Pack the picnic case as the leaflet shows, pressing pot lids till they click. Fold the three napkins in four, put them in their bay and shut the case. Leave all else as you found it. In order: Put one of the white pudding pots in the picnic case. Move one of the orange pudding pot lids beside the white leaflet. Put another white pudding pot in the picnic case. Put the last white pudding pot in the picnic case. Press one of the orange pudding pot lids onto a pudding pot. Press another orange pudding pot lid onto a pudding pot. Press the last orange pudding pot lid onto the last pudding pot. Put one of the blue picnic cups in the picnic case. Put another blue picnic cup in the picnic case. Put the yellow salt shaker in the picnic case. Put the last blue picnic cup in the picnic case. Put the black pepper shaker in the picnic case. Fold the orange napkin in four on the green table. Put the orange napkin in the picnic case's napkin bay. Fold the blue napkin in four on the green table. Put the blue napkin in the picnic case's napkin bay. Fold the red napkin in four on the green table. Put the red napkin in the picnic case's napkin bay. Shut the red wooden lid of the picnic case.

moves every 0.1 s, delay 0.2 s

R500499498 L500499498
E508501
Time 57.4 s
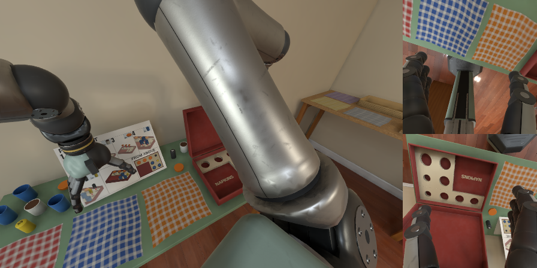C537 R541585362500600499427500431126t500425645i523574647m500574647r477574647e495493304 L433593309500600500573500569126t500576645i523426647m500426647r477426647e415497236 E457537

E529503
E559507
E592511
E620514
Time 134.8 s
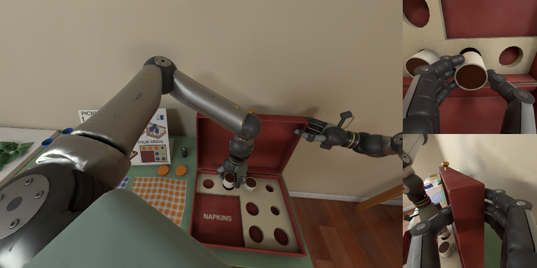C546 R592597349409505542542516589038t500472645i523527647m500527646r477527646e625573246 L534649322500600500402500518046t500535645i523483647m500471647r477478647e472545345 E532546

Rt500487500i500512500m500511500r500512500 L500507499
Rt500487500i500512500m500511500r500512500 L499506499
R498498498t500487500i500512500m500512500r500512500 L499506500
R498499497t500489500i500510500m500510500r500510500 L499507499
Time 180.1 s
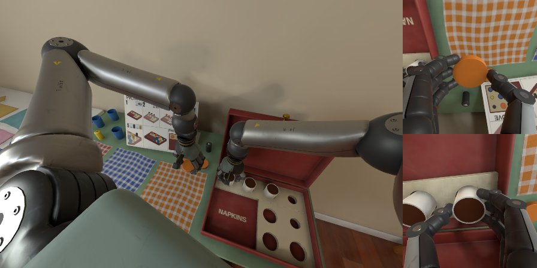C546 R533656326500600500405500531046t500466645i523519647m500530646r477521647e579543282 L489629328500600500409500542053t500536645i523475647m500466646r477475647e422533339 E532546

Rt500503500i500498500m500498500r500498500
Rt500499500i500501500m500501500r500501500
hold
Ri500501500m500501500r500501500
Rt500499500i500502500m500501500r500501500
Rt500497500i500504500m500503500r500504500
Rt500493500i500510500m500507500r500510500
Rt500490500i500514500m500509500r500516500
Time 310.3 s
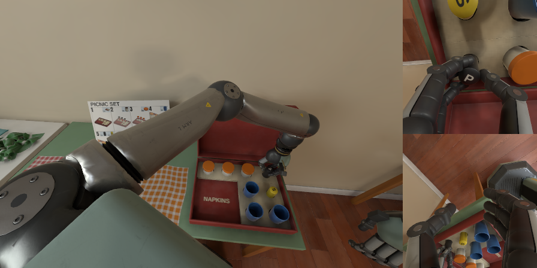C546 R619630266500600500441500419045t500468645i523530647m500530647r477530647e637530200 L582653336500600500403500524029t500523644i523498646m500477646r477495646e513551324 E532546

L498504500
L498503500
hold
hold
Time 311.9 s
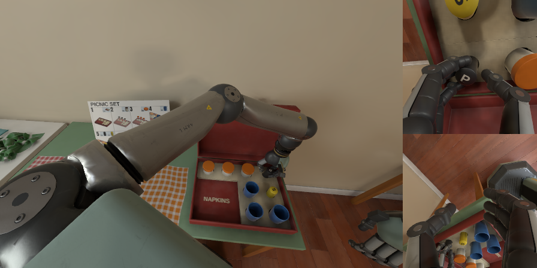C546 R619630266500600500441500419045t500468645i523530647m500530647r477530647e637530200 L582655336500600500403500524047t500531645i523488645m500467647r477484646e513553324 E532546

Lt500500501i500488500m500501500r500494500
Lt500498500i500500501m500505500r500503501
Lt500497500i500507502m500507501r500507502
Lt500497500m500506500r500505501
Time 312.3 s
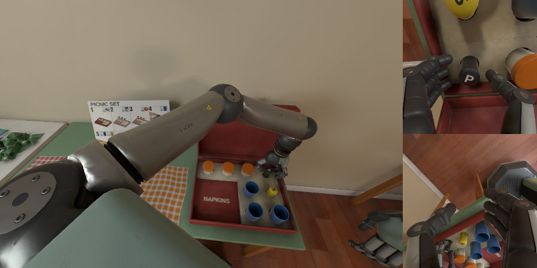C546 R619630266500600500441500419045t500468645i523530647m500530647r477530647e637530200 L582655336500600500403500524058t500535645i523463645m500460646r477463645e513553324 E532546

Lm500505500
Lm500504500
L499494499t500499500m500503500r500501500
L499487499m500503500
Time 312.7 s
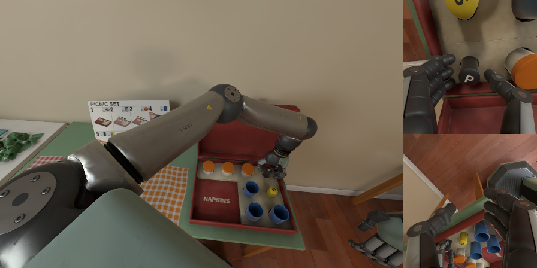C546 R619630266500600500441500419045t500468645i523530647m500530647r477530647e637530200 L582655336500600500403500524048t500532645i523470647m500467646r477469647e513553324 E532546

L498481499
L496478499500501500500e498485501
L494477498500504500500e497482501
L491478496499507500500
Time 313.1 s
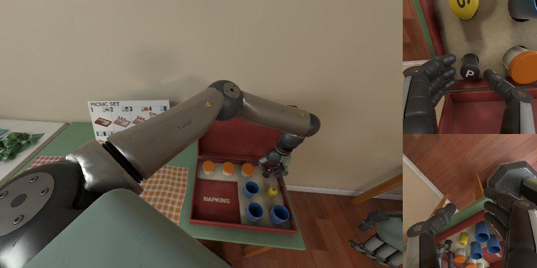C546 R619630266500600500441500419045t500468645i523530647m500530647r477530647e637530200 L582650336500600500403500524045t500532645i523470647m500470646r477470647e512548325 E532546

L487482494499510500500
L484485493500513500500
L482487491500516500500
L481487490500517500500
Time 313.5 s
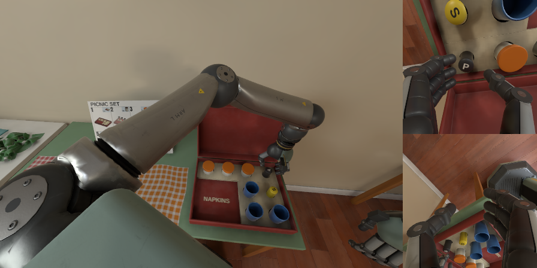C546 R619630266500600500441500419045t500468645i523530647m500530647r477530647e637530200 L578641334501600500407500536044t500532645i523470647m500470646r477470647e507540328 E532546

L480487491500518501500
L479487491500518501500
L479488492499518500500
L478490494499518500500e485485505
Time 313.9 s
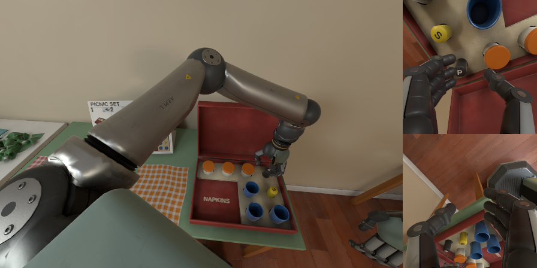C546 R619630266500600500441500419045t500468645i523530647m500530647r477530647e637530200 L570635330500600501420500560044t500532645i523470647m500470646r477470647e500533332 E532546

L476493496500518500500
L476496499500518500500
L475498500499518500500
L475498501499518501500
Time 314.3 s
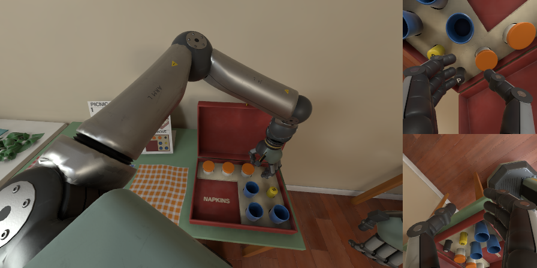C546 R619630266500600500441500419045t500468645i523530647m500530647r477530647e637530200 L561632328501600501439500579044t500532645i523470647m500470646r477470647e491527335 E532546

L475498501500518501500
L476498501500518500500
L475498500500518500500
L475498501500518500500e484491502
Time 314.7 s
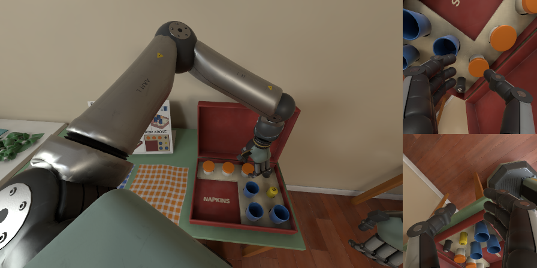C546 R619630266500600500441500419045t500468645i523530647m500530647r477530647e637530200 L550632328500600500464500593044t500532645i523470647m500470646r477470647e483524337 E532546

L475498501500518500500
L475498501500518500500
L475498500500518500500
L475498501500518500500
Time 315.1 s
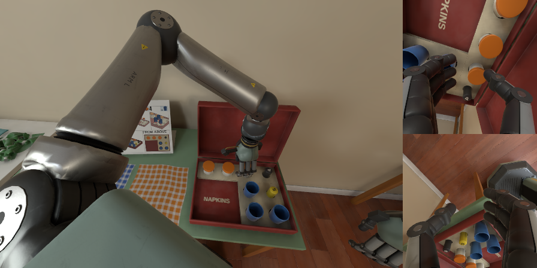C546 R619630266500600500441500419045t500468645i523530647m500530647r477530647e637530200 L540631329500600500491500600044t500532645i523470647m500470646r477470647e475520339 E532546

L475498501499518500500
L475498501499518500500
L476498501500517500500e479504505
L478499500500516500500e480506505
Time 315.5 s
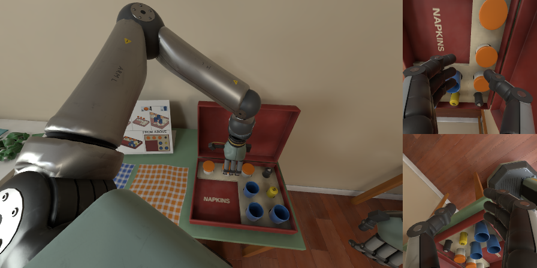C546 R619630266500600500441500419045t500468645i523530647m500530647r477530647e637530200 L529630329501600500519500598044t500532645i523470647m500470646r477470647e465518340 E532546

L479499500500515500500
L483499501500513500500
L488498500500509500500
L491498500500506501500
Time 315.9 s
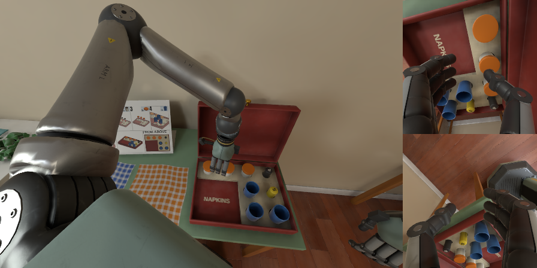C546 R619630266500600500441500419045t500468645i523530647m500530647r477530647e638530200 L520630330501600500544500590044t500532645i523470647m500470646r477470647e457518341 E532546

L494499499500503501500
L497500499500501500500
hold
hold
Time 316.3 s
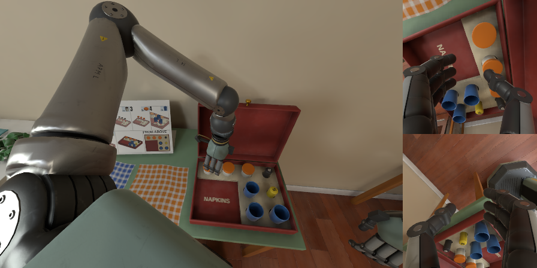C546 R619630266500600500441500419045t500468645i523530647m500530647r477530647e638530200 L517630330500600500549500587044t500532645i523470647m500470646r477470647e455518341 E532546

hold
hold
hold
L500500499
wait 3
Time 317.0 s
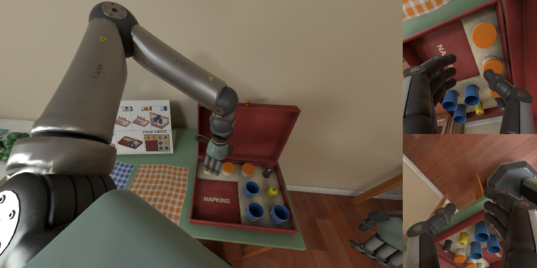C546 R619630266500600500441500419045t500468645i523530647m500530647r477530647e638530200 L518630330500600500549500587044t500532645i523470647m500470646r477470647e455518341 E532546

B499502502
B494508510
B487518522
B479528535
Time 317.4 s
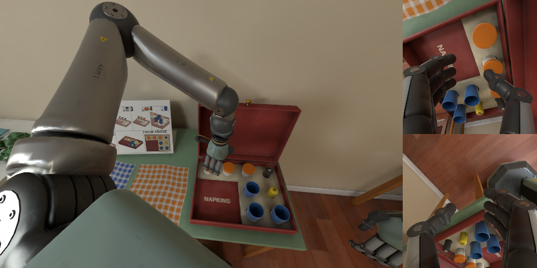C546 R619630266500600500441500419045t500468645i523530647m500530647r477530647e636530200 L517630330500600500549500587044t500532645i523470647m500470646r477470647e453518341 E532546

B472537546
B466543555
B464547560
B462548563
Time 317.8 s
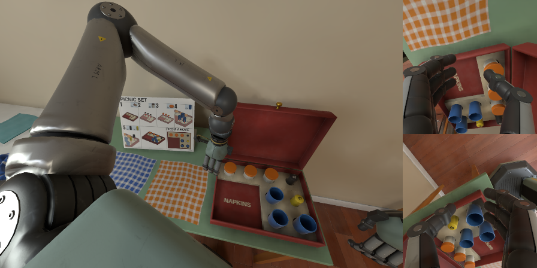C546 R618629266500600500441500419045t500468645i523530647m500530647r477530647e637529199 L516630330500600500549500587044t500532645i523470647m500470646r477470647e453518340 E532546

B463547562
B464545559
B468540553
B474534544
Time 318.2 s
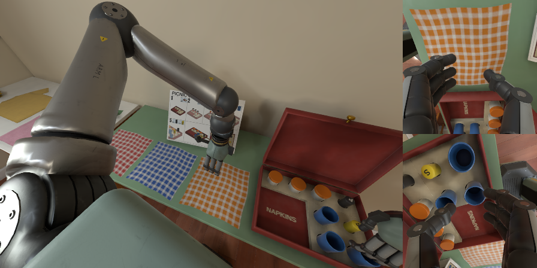C546 R619629265500600500441500419045t500468645i523530647m500530647r477530647e638530199 L518630330500600500549500587044t500532645i523470647m500470646r477470647e455518340 E532546

B481525533
B489515519
hold
hold
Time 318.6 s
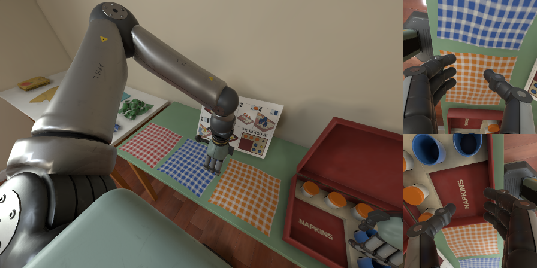C546 R621629266501600500441501419045t500468645i523530647m500530647r477530647e640530200 L519630330501600500549500587044t500532645i523470647m500470646r477470647e458518340 E532546

hold
hold
hold
hold
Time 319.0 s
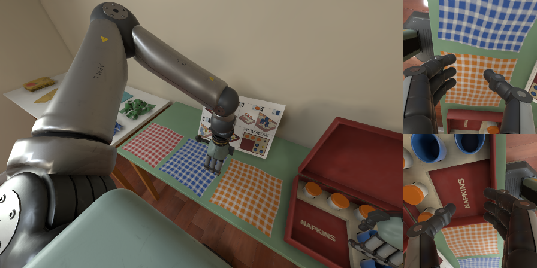C546 R619630266500600500441500419045t500468645i523530647m500530647r477530647e636530200 L517630330500600500549500587044t500532645i523470647m500470646r477470647e454518341 E532546

hold
hold
hold
hold
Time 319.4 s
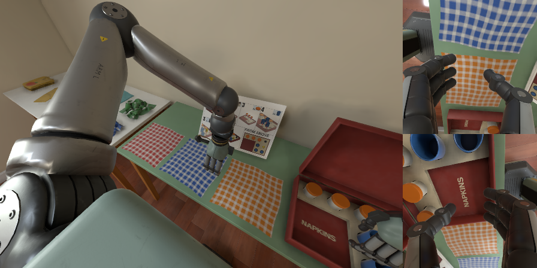C546 R619629266500600500441500419045t500468645i523530647m500530647r477530647e638530200 L518630330500600500549500587044t500532645i523470647m500470646r477470647e455518341 E532546

E496501
E476507
E446515
E416523
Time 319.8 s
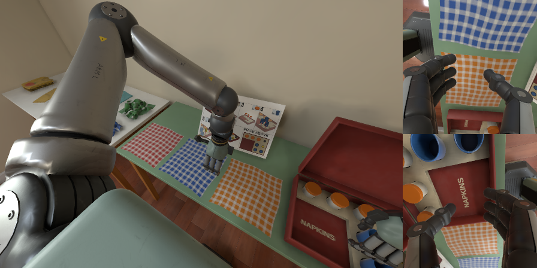C546 R618629269500600500444500417045t500468645i523530647m500530647r477530647e638530203 L515630330500600500546500589044t500532645i523470647m500470646r477470647e452518339 E530546

E400527
E404526
E429519
hold
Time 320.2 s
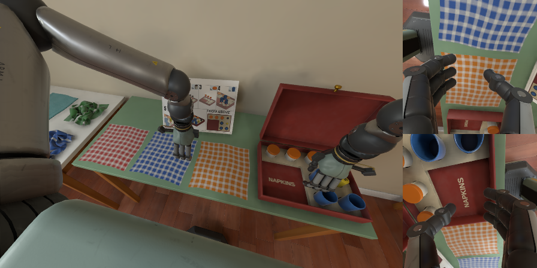C553 R594627311500600500479500402045t500468645i523530647m500530647r477530647e637527258 L475627329500600500509500600044t500532645i523470647m500470646r477470647e413516314 E508552

hold
hold
hold
hold
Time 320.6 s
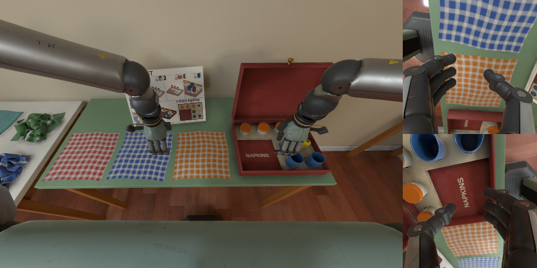C555 R582626324500600500493500400045t500468645i523530647m500530647r477530647e632526277 L461627325500600500496500600044t500532645i523470647m500470646r477470647e402515301 E500554

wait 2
R493500500t500499500i500501500m500501500r500501500 L501502500t500501500i500499500m500499500r500499500
R486501501500499500500 L503504501
R478502503 L504506502
R472502504500499500500 L505508503
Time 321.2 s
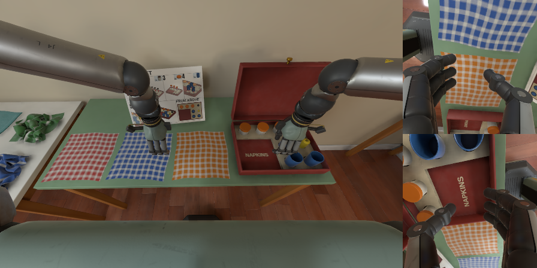C555 R579627324500600500493500400045t500468645i523530647m500531647r477531647e630526280 L462628325500600500496500600045t500532645i523469647m500470646r477469647e403516302 E500554

R466503505500498500500 L506510504500501500500
R460504505 L507512504
R457504506500498501500e468495531 L509514505
R458505506500498501500 L510515506
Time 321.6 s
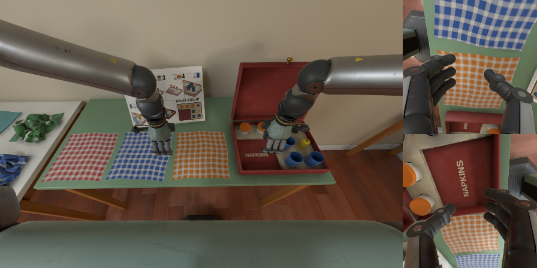C555 R565628327501600500495500400046t500467645i523531647m500531647r477531647e620524291 L465632327500600500497500600046t500533645i523469647m500469646r477469647e407518305 E500554

R458506506500498500500 L512517506501501500500
R459508506500498500500 L512517507
R461513507500498501500 L511516507
R464519507 L510515505500501500500
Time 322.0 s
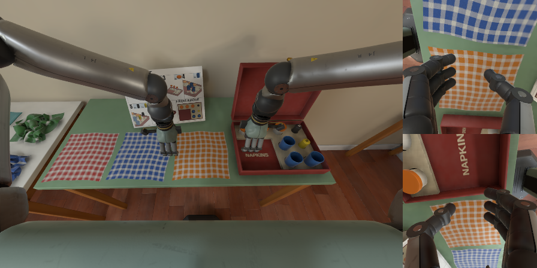C555 R547632329501600500498500400046t500467645i523531647m500531647r477531647e605524303 L470640331500600500497500600046t500533645i523469647m500469646r477469647e413524310 E500554

R467524506501499500500e467514521 L510513504
R472525506501499500500e468515518 L508511504
R477523505 L507509504
R481518503500499501500 L506507502
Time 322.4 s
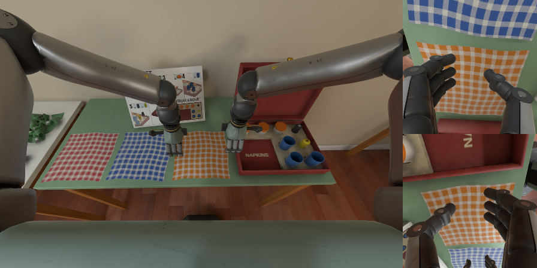C555 R532642333501600500500500400046t500467645i523531647m500531647r477531647e591530312 L474646333500600500498500600046t500533645i523469647m500469646r477469647e419528313 E500554

R486514502 L504505502
R491509502 L503503501
R496504500
L501500499
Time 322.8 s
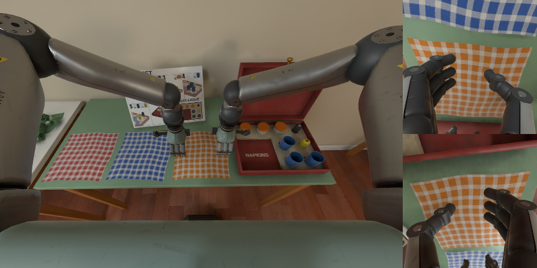C555 R526649334500600499501499400046t500467645i523531647m500531647r477531647e585535315 L476649334500600500498500600046t500533645i523469647m500469646r477469647e421531314 E500554

hold
hold
R501506499 L500506499
R501513499 L500512500
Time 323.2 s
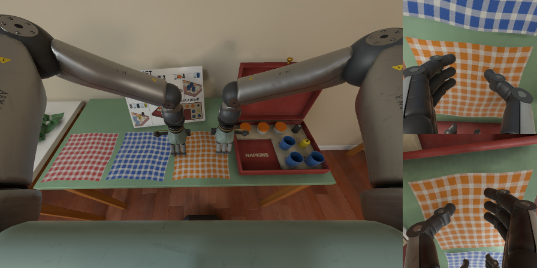C555 R525649334500600500501500400046t500467645i523531647m500531647r477531647e584535316 L477649335500600500498500600046t500533645i523469647m500469646r477469647e421531314 E500554

R501518499 L500517500e499522504
R501520499 L500519500
R500519498 L498518499
R500513498 L500512500
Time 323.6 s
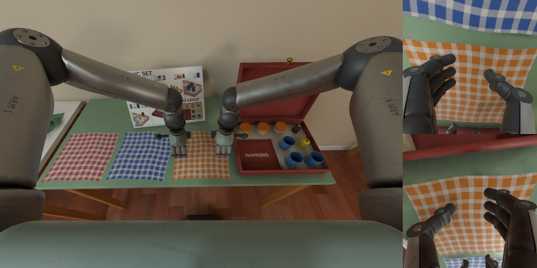C555 R526657334500600499501499400046t500467645i523531647m500531647r477531647e583541316 L477656335500600500498500600046t500533645i523469647m500469646r477469647e421538316 E500554

R501509498 L500508499
R501507499 L500507498
R500507499 L500507499
R499506499 L500506500
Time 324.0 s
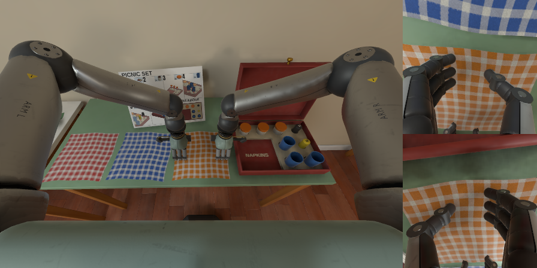C555 R526662334500600500501500400046t500467645i523531647m500531647r477531647e583544317 L477661335500600500498500600046t500533645i523469647m500469646r477469647e422542316 E500554

R500503499
R500500500 L500500499
hold
hold
R500501499500500500500 L500501499499501500500
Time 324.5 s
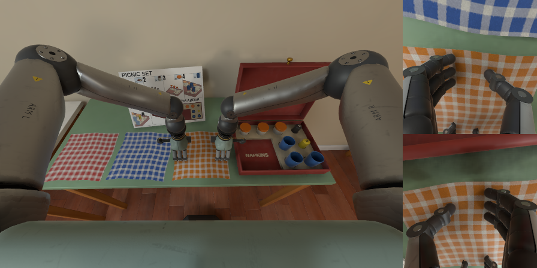C555 R526663334500600499501499400046t500467645i523531646m500531647r477531647e582545317 L477663335500600500498500600046t500533645i523469647m500469646r477469646e422543317 E500554

R500501499499500500500 L500501499498501500500
L500501499498500500500
R500501500499500500500
Rm500499500
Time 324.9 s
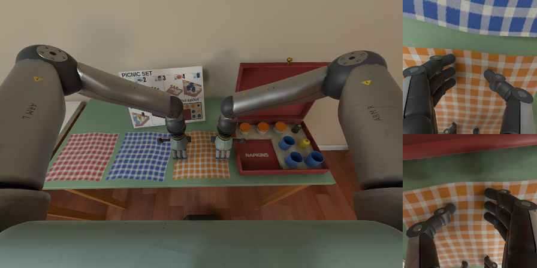C555 R526664334500600498501498400046t500467645i523531646m500531646r477531647e582546318 L477663335500600499499501600046t500533645i523469647m500469646r477469646e423543317 E500554

R500501499
Rt500501500i500498500r500498500 Lt500499500i500502500m500501500r500502500
Rt500505500i500495500m500495500r500495500 Lt500495500i500505500m500505500r500505500
Rt500508500i500492500m500492500r500491500 Lt500492500i500508500m500508500r500508500
Rt500511500i500489500m500489500r500489500 L500502498t500489500i500510500m500511500r500511500
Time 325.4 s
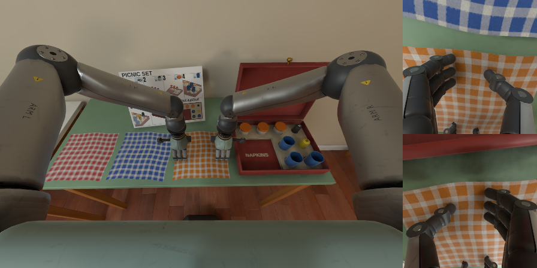C555 R526664334500600498501498400044t500468645i523530646m500530646r477530647e582546318 L477663336500600499499501600044t500532645i523471647m500470646r477470646e423543317 E500554

Rt500507498i500496499m500497499r500496499 Lt500495500i500502500m500502500r500502500
Rt500515496i500492498m500493498r500493498 Lt500500501i500501500m500500501r500501500
Rt500521492i500489497m500489497r500489497 Lt500499500i500502500m500501500r500501500
Lt500496500i500504500m500504500r500504500
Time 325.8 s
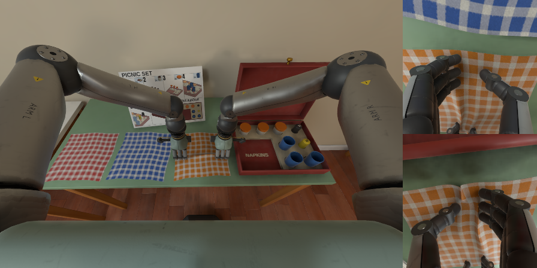C555 R526664334500600498501498400026t500478643i523522646m500522646r477521646e582546318 L477663336500600499499501600031t500525645i523477647m500477647r477477647e423543317 E500554

Rt500513495i500492498m500492498r500491498
Rt500506499i500495499m500495499
Rt500499503i500499501m500498501r500498501 Lt500495499i500503499m500503499r500503499
Rt500495505i500501502m500500502r500501502 Lt500488496i500507498m500507498r500507498
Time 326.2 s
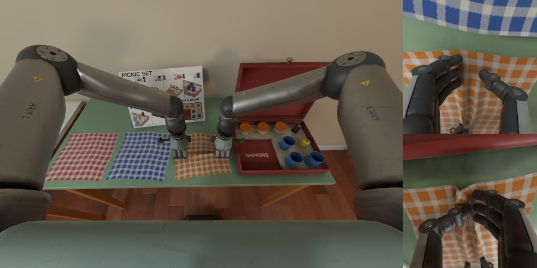C555 R526664334500600498501498400000t500495637i523511643m500512644r477510643e582546317 L477663335500600499499501600025t500523644i523480647m500480647r477480646e423543317 E500554

Rt500494504 Lt500482493i500510497m500510497r500510497
Rt500495503 Lt500486495r500508498
Rt500496502 Lt500493498i500505499m500505499r500504499
Rt500496502i500501501m500501501r500501501 Lt500501502i500501501m500501501r500501501
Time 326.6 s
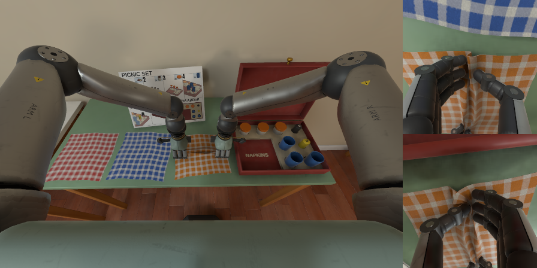C555 R526664334500600498501498400003t500490642i523512645m500511645r477511645e582546317 L477663335500600498499502600003t500509640i523489644m500488644r477489644e423543317 E500554

Lt500505503r500499501
Rt500497501 Lt500506503i500499501m500499501
Rt500498501i500501501 Lt500505503i500499501m500499501r500499501
Rt500500501 Lt500502502
Rt500506498i500497499m500497499r500497499 Lt500495499i500503500m500503500r500503500
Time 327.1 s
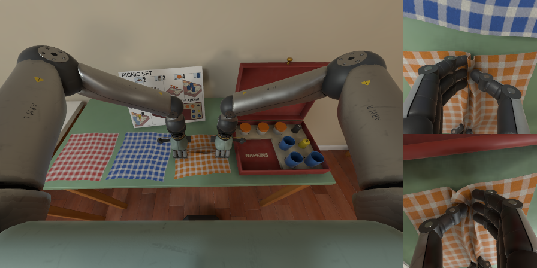C555 R526664334500600498501498400007t500487644i523512645m500512646r477512646e582546317 L477663335500600498499502600005t500512642i523490645m500489645r477489645e423543317 E500554

Rt500514494i500493498m500493498r500493498 Lt500487495i500507498m500507498r500507498
Rt500518491i500490496m500490496r500490496 Lt500485493i500509497m500509497r500509497
Ri500492497 Lt500487493i500508497m500508497r500508497
Ri500494498m500491497r500494498 Lt500488494m500509497r500506498
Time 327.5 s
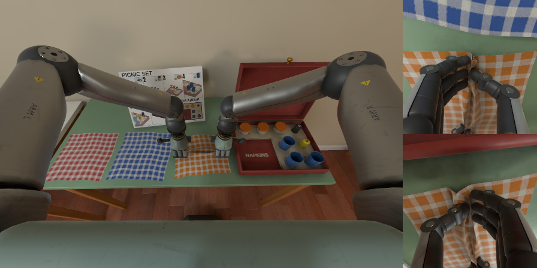C555 R526664334500600498501498400000t500493642i523507644m500510645r477507644e582546317 L477663335500600498499502600000t500508641i523494644m500491645r477493644e423543317 E500554

Rt500512494
Lt500488494
Rt500512494m500489496 Li500502500m500510497r500502500
Rm500488496r500497499
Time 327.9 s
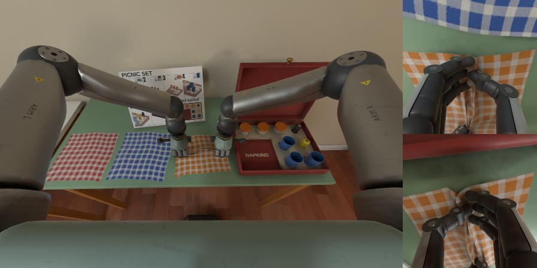C555 R526664334500600498501498400000t500495641i523501642m500512646r477502643e582546317 L477663335500600498499502600000t500507641i523499642m500490645r477498643e423543317 E500554

Lt500488494
R500499499t500512494 L500499499m500511497r500503499
R500495499i500499500 L500495500t500487494i500502500
R500491500m500487496 L499491500m500512496
R501488501t500512494 L499488501
